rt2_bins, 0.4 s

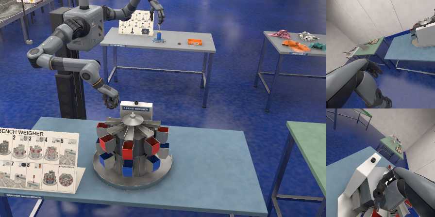R 417 -551 1047, -1 1 -100, 99 15 -1, 12, tips 15 26 123, 25 64 125, 6 45 64, -13 42 57. L 469 281 1313, 1 1 -100, -86 51 0, 69, tips 17 -4 124, 27 -89 125, 6 -89 125, -13 -40 67. Base. Camera 924 -1870 1865, -15 85 -51, 98 20 5

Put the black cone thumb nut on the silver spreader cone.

0 192 105 158 128 128 128 255 128 128 128 128 128 128 128 128 128 128 128 128 128 128 128 128 128 128 71 128 128 128 128 128 128 128 128 128 128 128 128 128 128 128
